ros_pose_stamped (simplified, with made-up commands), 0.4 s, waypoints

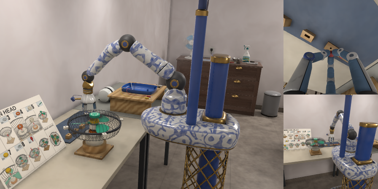R 586 16 50, 1 0 -100, 9 -100 0, 7, tips 0 -10 145, 11 6 145, -10 6 145. Base. Camera -200 1497 682, 28 -92 -28, -95 -30 4
pose: {position: {x: 0.5865, y: 0.0164, z: 0.0504}, orientation: {x: -0.999, y: -0.045, z: -0.004, w: 0.000}}
gripper: {position: 0.0067}
thumb: {thumb_x: 0.0000, thumb_y: -0.0098, thumb_z: 0.1452}
index: {index_x: 0.0107, index_y: 0.0062, index_z: 0.1454}
middle: {middle_x: -0.0103, middle_y: 0.0058, middle_z: 0.1450}
base: {forward: 0.0000, left: 0.0000, turn_left: 0.000}

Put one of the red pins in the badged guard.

pose: {position: {x: 0.5863, y: 0.0155, z: 0.0821}, orientation: {x: -0.999, y: -0.044, z: -0.003, w: 0.000}}
gripper: {position: 0.0230}
thumb: {thumb_x: 0.0000, thumb_y: 0.0138, thumb_z: 0.1294}
index: {index_x: -0.0192, index_y: -0.0108, index_z: 0.1205}
middle: {middle_x: 0.0193, middle_y: -0.0109, middle_z: 0.1206}
